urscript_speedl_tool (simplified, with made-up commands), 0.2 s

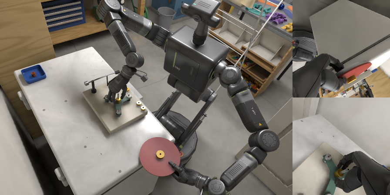R -58 814 683, 1 100 -2, -79 0 -62, 29, tips 15 25 124, 25 68 125, 5 68 125, -10 41 59, -21 40 54. L 204 900 386, -75 -24 62, 18 -97 -15, 10, tips 15 -35 124, 23 -60 125, 6 -60 125, -10 -43 56, -22 -41 51. Base. Camera 1756, 8 75 65, 99 -10 0

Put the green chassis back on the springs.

right: speedl(in_tool([0.000, -0.002, -0.010, 0.00, 0.00, 0.00]), a=5)
right: rq_move(177)
right: set_thumb([0.000, 0.000, 0.000])
right: set_index([-0.005, 0.005, 0.000])
right: set_middle([0.005, 0.001, 0.000])
right: set_ring([0.001, -0.001, 0.021])
right: set_little([0.001, -0.002, 0.016])
left: speedl(in_tool([0.000, 0.000, 0.000, 0.00, 0.00, 0.00]), a=5)
left: rq_move(255)
left: set_thumb([0.000, 0.000, 0.000])
left: set_index([0.000, 0.000, 0.000])
left: set_middle([0.000, 0.000, 0.000])
left: set_ring([0.000, 0.000, 0.000])
left: set_little([0.000, 0.000, 0.000])
set_base([0.000, 0.000, 0.00])
